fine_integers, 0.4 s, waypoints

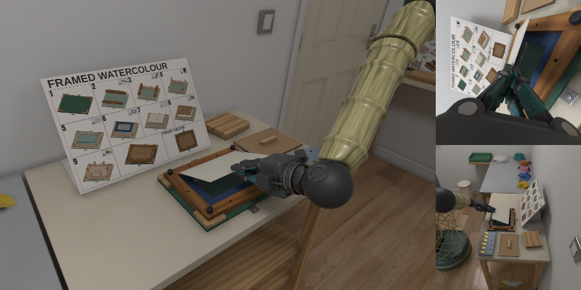R 667 -114 902, 92 -4 -40, -40 2 -92, 0. Camera 289 323 1316, 63 -58 -52, -65 -76 5
66664,-11382,90221,-14759,15417,-10096,31

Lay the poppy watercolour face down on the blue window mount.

67091,-11938,88065,-14339,15248,-9757,1
